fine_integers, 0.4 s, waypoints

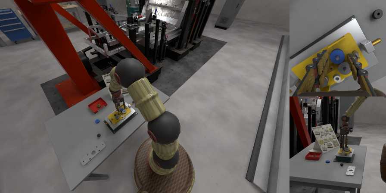R 574 -39 112, 0 0 -100, -44 -90 0, 47. Base. Camera 36 140 923, 47 -42 -77, -66 -75 0
57377,-3855,11230,30610,-7014,5,4731,0,0,0

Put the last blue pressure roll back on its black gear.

58524,-819,15399,30621,-7016,3,5629,-27,-9,3
